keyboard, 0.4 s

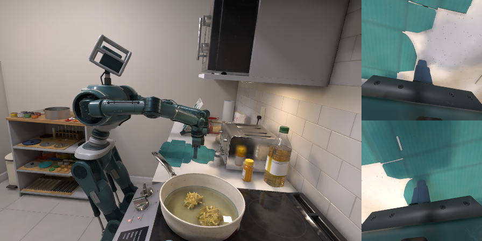R 112 457 1005, 1 100 0, 8 0 100, 0. L 176 459 1226, 0 100 0, 9 0 100, 0. Base. Camera 470, 1 24 97, 100 -6 0

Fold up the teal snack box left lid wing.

R> d3 f2 w1 L> r2 s7 k2
